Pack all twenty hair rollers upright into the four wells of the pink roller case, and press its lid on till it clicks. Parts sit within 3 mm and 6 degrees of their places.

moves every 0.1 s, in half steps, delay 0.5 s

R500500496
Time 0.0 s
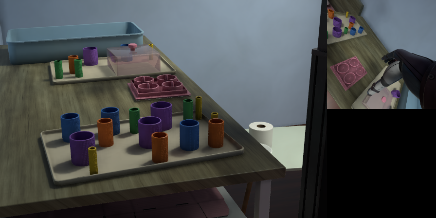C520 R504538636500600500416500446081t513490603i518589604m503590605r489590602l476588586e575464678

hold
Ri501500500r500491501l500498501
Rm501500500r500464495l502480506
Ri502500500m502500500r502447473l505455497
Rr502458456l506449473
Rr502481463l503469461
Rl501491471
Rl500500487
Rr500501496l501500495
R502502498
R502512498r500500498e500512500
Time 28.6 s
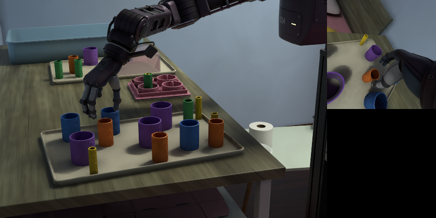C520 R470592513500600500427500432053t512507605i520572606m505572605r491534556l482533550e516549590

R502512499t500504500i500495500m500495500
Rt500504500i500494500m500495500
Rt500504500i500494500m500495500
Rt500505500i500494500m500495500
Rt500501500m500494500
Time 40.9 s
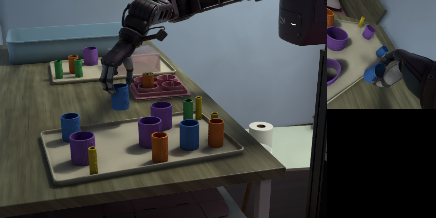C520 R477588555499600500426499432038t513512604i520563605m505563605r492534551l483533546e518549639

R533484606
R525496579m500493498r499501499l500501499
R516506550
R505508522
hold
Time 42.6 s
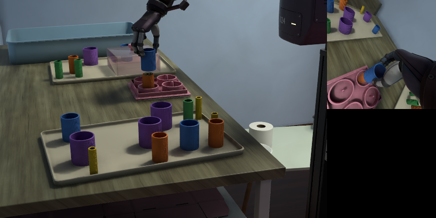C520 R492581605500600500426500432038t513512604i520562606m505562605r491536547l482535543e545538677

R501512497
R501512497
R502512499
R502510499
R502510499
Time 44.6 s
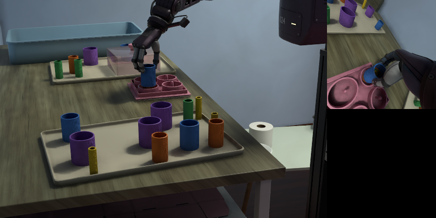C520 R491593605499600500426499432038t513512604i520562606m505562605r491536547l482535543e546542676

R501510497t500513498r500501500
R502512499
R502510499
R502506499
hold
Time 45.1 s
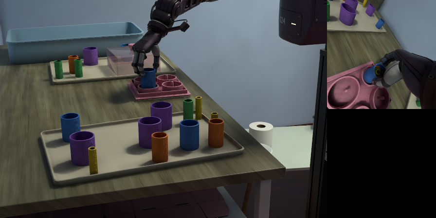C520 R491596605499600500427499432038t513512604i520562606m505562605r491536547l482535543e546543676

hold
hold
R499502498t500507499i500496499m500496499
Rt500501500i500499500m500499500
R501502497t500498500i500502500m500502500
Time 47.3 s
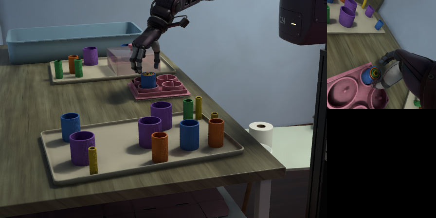C520 R491593604499600500427499432054t512506604i520572606m505572606r492534555l482533549e546542676

R575498389501426497500i500495500m500497500
R574498392501426497500t500501500i500499500
R574498392499426498500t500506499i500497499m500496499r500500498l500500499
R567500401499434498500t500502500m500498500r500500499l500500501
R560500414499442498500t500506499i500495499m500497499r500500499l500500499e453512411
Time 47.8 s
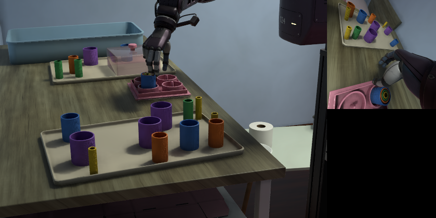C520 R503591588499600500458500409042t513513604i520568606m505566606r492534556l482533550e540544672

R544506438500458500500t500498500i500499500m500501500r500500501l500500501
R528510461500474500500
R514510483499488498500
R504504494
hold
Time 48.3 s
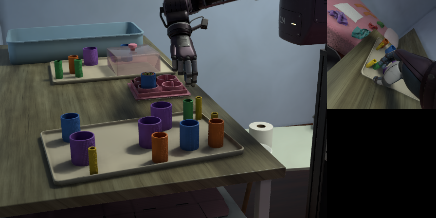C520 R523591558500600500526500404031t513518604i520562605m505561605r492534555l482533550e521551646

hold
hold
hold
hold
R499510498501500502500t500504500i500496500m500496500
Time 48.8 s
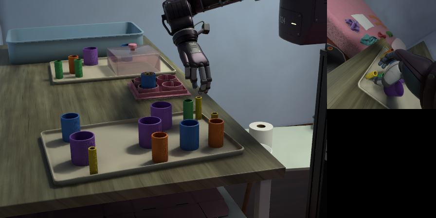C520 R526592553500600500538500408034t512516604i520562605m505562605r492534556l482533550e519552639

R497522497
R498532496t500504500m500496500
R502536499t500503500i500497500m500496500
R502526499t500503500i500497500m500496500
R502512499t500503500i500497500m500496500
Rt500503500i500497500m500496500
Rt500503500i500497500m500496500
Rt500503500i500497500m500496500
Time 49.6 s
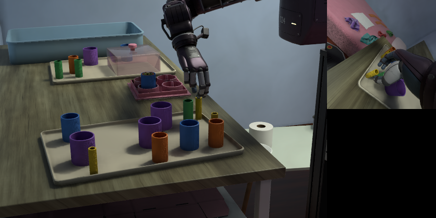C520 R526597553500600500538500408026t513520604i520558605m505558605r492534556l482533550e520556639

Rt500498500i500496500m500496500
Rm500496500
Ri500496500m500496500
Ri500496500m500496500
Ri500496500m500495500
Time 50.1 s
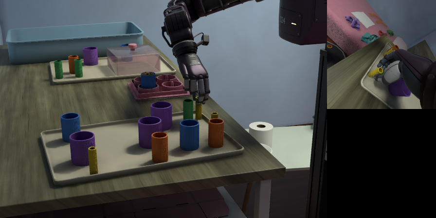C520 R526600553500600500538500408016t513524604i520554605m505552605r492534556l482533550e520556639

Ri500496500m500495500
Ri500496500
Rt500505499i500500499m500500499
Rt501511498i499499499m500499498r500500498l500500498
R502498499t501515496i499497498m500497497l501500498
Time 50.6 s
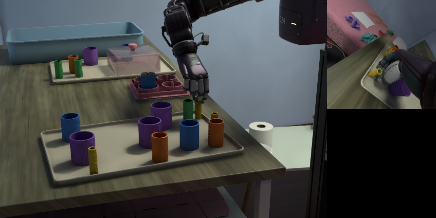C520 R526600553500600500538500408013t513522604i520548605m505546605r492534556l482533550e520556639

R501478497t501512497i499494498m500495497r500500497l501500498
R500450500m500494498l501500498
R496422511500504500500i498492497r500500498
R490408526500508500500i498491497r500500498l500500498
R477438561500516500500t501510498r500500498l500500498
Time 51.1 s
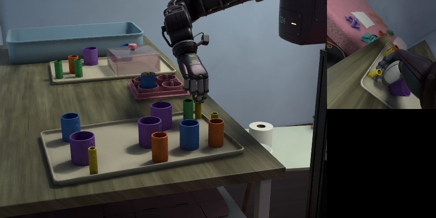C520 R526600553500600500538500408010t513524604i520547605m505544605r492534555l482533549e520556639

R463480598500526500500
R460506619500532500500t501511497r500500498l500501498e568478616
R463510622500534500500e578472609
R467510620500532500500
R470510621502532499500m499498499r500501498l500501499
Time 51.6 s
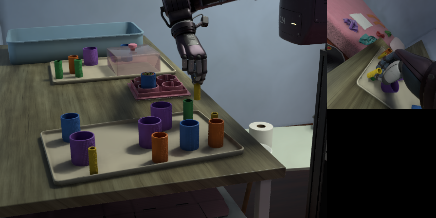C520 R524583557499600500534500406007t513525604i521547605m505541604r492534551l482533546e520547646

R477510614502530499500
R484510600502526499500
R489514573500520500500
R494516545500512500500r499501499l500501499
R498512519502506499500
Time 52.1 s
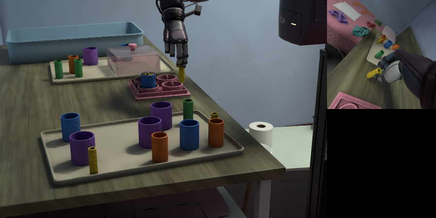C520 R514584589499600499506499400007t513525604i521547605m505541604r492534549l482534544e541541673

hold
hold
Ri497491496r500501500
hold
hold
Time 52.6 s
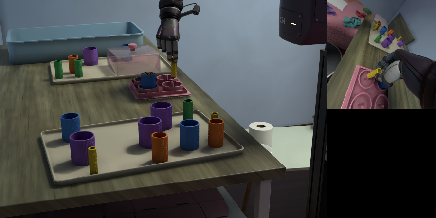C520 R510588609500600499487499401007t512525604i521547606m504541604r492535547l482535543e554536682

hold
hold
hold
hold
hold
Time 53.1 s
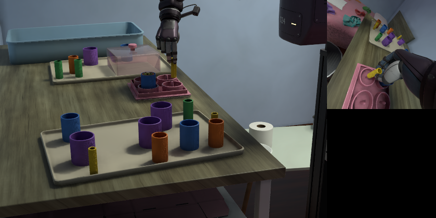C520 R510588610500600500487500401007t512525604i520548605m504541604r491536547l482536543e554536682

hold
R498502496
R496504495
R495508494
R495508494502500499500
R495508494
R498510495t503510497i498490496m501499499
R501512497
R502512499
R502510499
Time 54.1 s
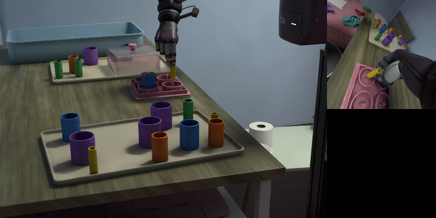C520 R509590609501600500487500401007t512525604i520548605m504541604r491536547l482536543e552537681

R501510497
R501512497t501510497m500500501
R499512498
R499510498
R502510499
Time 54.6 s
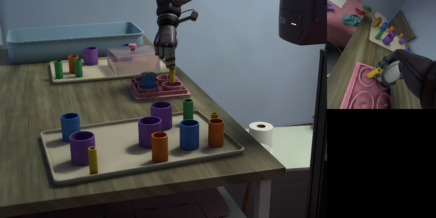C520 R509593608501600501487501401007t514525604i520548605m505541604r491536547l482536543e552538680

R502512499
R501512497
R501510497
R501508497
hold
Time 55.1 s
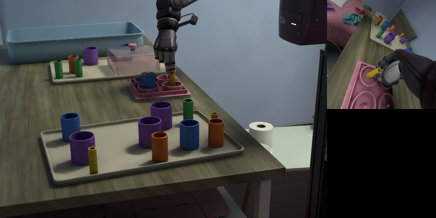C520 R509596608501600501487501401007t513525604i520547605m505542605r491536547l482536543e551539680

hold
Rt501510498m500499499
Rt500505499i499495498
R501502497t500499500i500501500m500501500
Rt500498500i500503500m500503501
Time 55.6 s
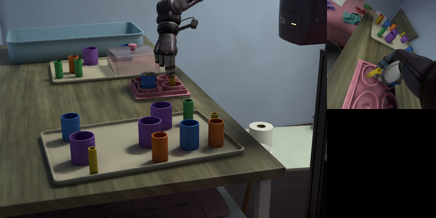C520 R509598608501600501487501401007t513525604i520547605m505542605r491536547l482536543e551540680

Rt500496500i500504500m500505501
R500500500t500490500i500511500m500518500r500499502l500499502
Rt500493500r500498503
Rt500499500i500506500m500511500r500498505l501498504
Rr500499503l501498503
Rl501498503
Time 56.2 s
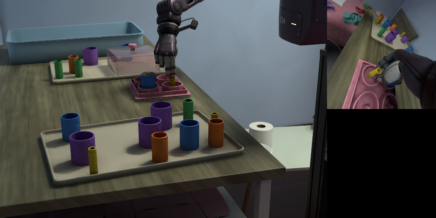C520 R509599608501600501487501401011t513523604i520550605m505543605r491536547l482536543e551540680

Rr500500502l500499502
R501496497t500495500i500506500m500506500
R501476497t500493500i500508500m500508500r500500502l500500501
R502456490r500500502l500500501
R504454456
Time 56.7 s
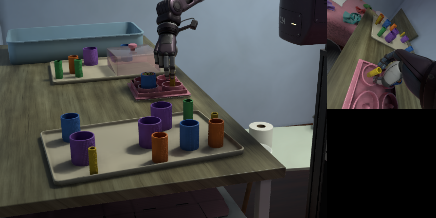C520 R508599608501600501487501401030t513518604i520559605m505560605r491534552l482533546e551540680

R505462419l500500501
R505478390r500500501e431524450
R511494379l501501501e423524436
R515500374e422528425
R521502376498500501500
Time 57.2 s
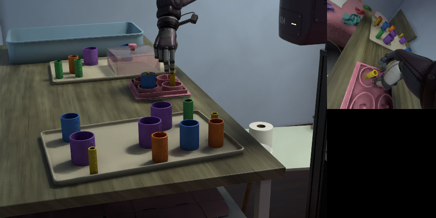C520 R509592605500600501487501401043t513512604i520567605m506568606r492534555l482532549e550539679

R526502378
R529502381
R528502393
R527504409
R522508437
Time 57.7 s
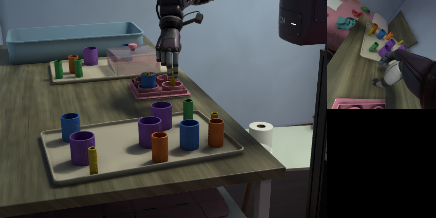C520 R512589574501600501487501401044t513512604i520567605m506568606r492534556l482533550e530546661

R516512462
R507510481
hold
hold
hold
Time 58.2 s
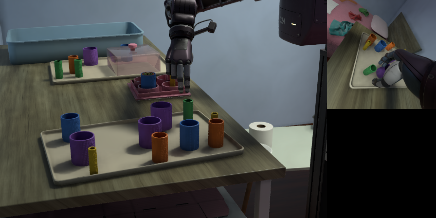C520 R518590550501600501487501401044t513511604i520567605m506568606r492534556l482533550e519552641

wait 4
R503512501t500505500i500495500m500495500
R503526501499500503500
R501534502t500505500i500495500m500495500
R500534500t500504500i500494500m500494500
R502524499t500504500i500494500m500494500
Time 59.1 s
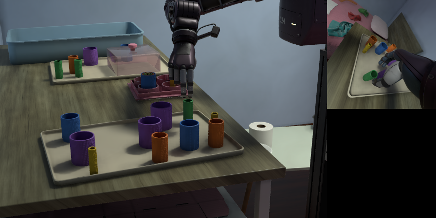C520 R519592546501600500487500401044t513511604i520567605m506568606r492534556l482533550e518555636

R503512497i500494500m500494500
Rt500503500i500494500m500494500
Rt499503500i500494500m500494500
R502500499t499504500i500494500m500494500
Rt500501500i499498499m500499499
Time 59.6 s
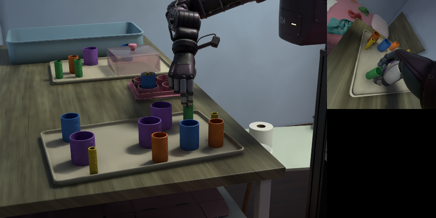C520 R519599547500600500487500401030t513518604i520560606m505560606r492534556l482533550e520558637

Rt501507499i499497499m500498499r500500499l500500499
Rt502512497i499496498m499496498r500500497l500500498
Rt502514497i499494498m499495498
Rt501512497l501500498
Rt501512497i499492498m500493498r500500498l501500498
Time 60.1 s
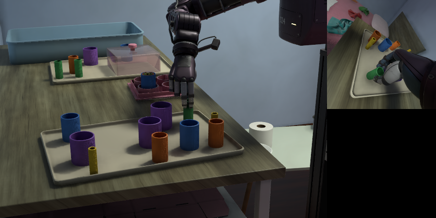C520 R519600547499600500487499401021t512519605i521552606m506553606r492534556l482533550e520559637

R502500499r500500498
Rr500500498l500500498
hold
Rt501513497r500500498l500500498
hold
R501488502r500501498l500500498
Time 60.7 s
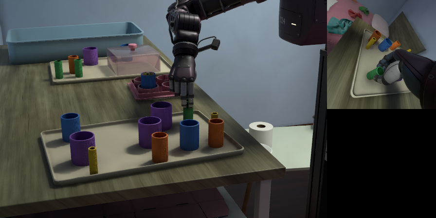C520 R519600547499600500487500401019t513521604i521553606m505552606r492534552l483533547e520559637

R497468508
R488456532
R473458567
R464462595r500501499l500501500
R466466608
R472468612502500499500
R481470612
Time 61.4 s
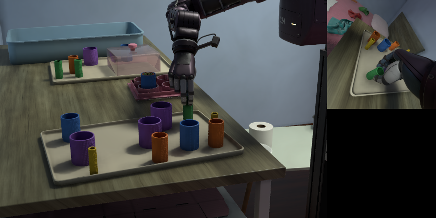C520 R519597548499600500487500401019t513521604i521553606m505552606r492534549l482533544e520557638

R487470616r500501499l500501499
R494470617
R499474610
R504480597
R506490576
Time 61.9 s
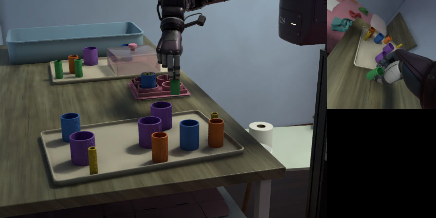C520 R510586575499600500487500401019t513521604i521553606m505552606r492535548l482534543e532545664

R507502549
R503508527
R500504511
hold
hold
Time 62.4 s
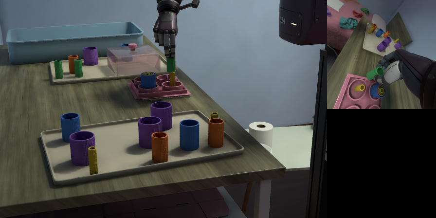C520 R509580604499600500487500401019t513521604i521553606m505552606r492536547l482535543e551536680

R501500497
hold
hold
hold
hold
hold
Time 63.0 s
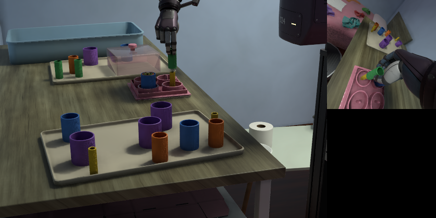C520 R510581609500600500487500401019t513521604i521553606m505552606r492536547l482535543e554534682

R501502497
R502506495
R501508493
R500510491
R499510494
R501510497
R502510499
R502512499
R501512497
R501512497
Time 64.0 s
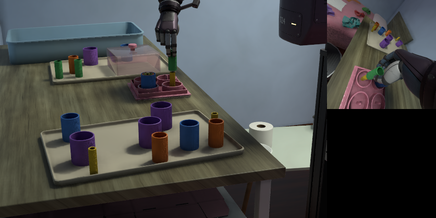C520 R510583608500600500487500401019t513521604i521553606m505552606r492536547l482535543e553535681

R500512500
R500510500
R499510498
R501510497
R501510497
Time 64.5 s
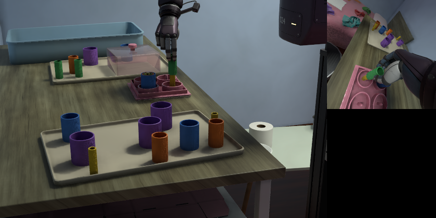C520 R510586608500600500487500401019t513521604i521553606m505552606r492536547l482535543e553536681

R502512499
R500512500
R499510498
R501510497
R501512497
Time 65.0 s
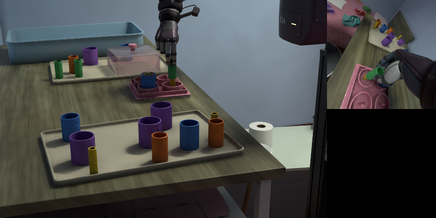C520 R510589608500600500487500401019t513521604i521553606m505552606r492536547l482535543e553537681

R500512500
R500512500
R501510497
R501510497
R501510497
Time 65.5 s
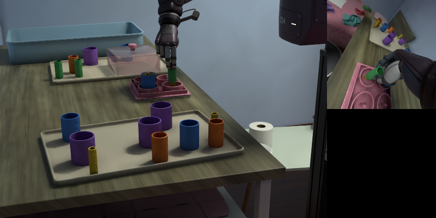C520 R510592608500600500487500401019t513521604i521553606m505552606r492536547l482535543e553538681

R501510497
R501512497
R502512499
R502510499
hold
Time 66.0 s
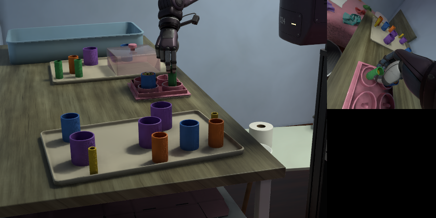C520 R509595609500600500487500401019t513521604i521553606m505552606r492536547l482535543e552539681

hold
hold
hold
R501500497t501511497i498493498m500495498
R501502497t500505499i499497499m500498499
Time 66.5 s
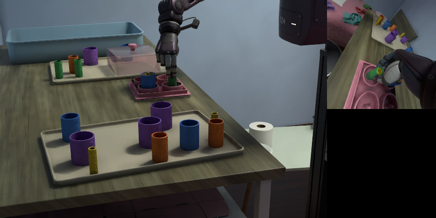C520 R510598609500600500487500401019t513521604i521553606m505552606r492536547l482535543e552539681

Rt500499500i500501500m500501500
Rt500497500i501503500m500503500
Rt500496500i500505500m500505500
Rt500491500i500511500m500512500r500500502l500499503
Rt500496500m500510500r500499503
Rt500499500i500505500r500497504l501498505
Rm500501500r500498505l500500503
Ri499500500r500500503l500500503
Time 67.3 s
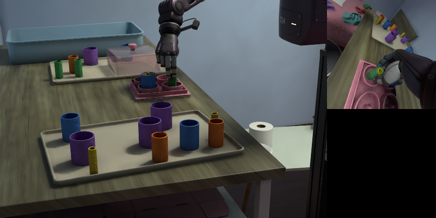C520 R510598608500600500487500401024t513518605i521555606m505554606r492536547l482535543e552540680

R501496497t500496500i499505500m500504500r500501503
R501472497t500492500i500508500m500508500r500500502l501499502
R499450487501502502500t500493500
R499452445500506500500r500500501e471496485
R499468397500512500500
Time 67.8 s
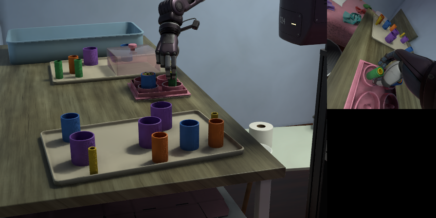C520 R510599608500600500487500401038t513514605i521564606m505565606r492533552l482533547e552540680

R500484368500516500500
R505496361500516500500
R513500360500516500500
R520502361498518501500
R526502363498518501500e429536383
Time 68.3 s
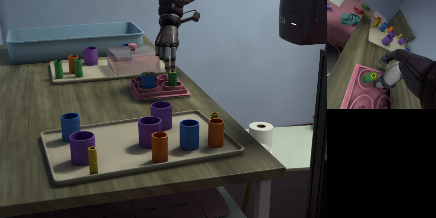C520 R509591604499600500485500401053t513507605i520572606m505572606r492534555l482533550e550538679

R532502362498518501500
R537500364500518500500e449524363
R545500367500518500500e455494358
R551502371500516500500e462462355
R556502376498516501500e475444353
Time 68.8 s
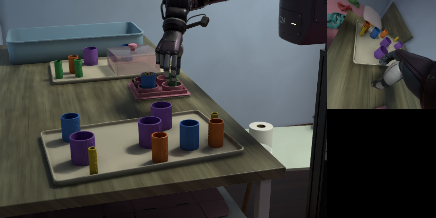C520 R512589565500600500469500405053t513507605i520572606m505572606r492534555l482533550e523551650

R557502384498516501500e490440357
R552504402500514500500e505446375
R539508432500510500500e512472411
R527512457498506501500e513496446
R513510481e507506477
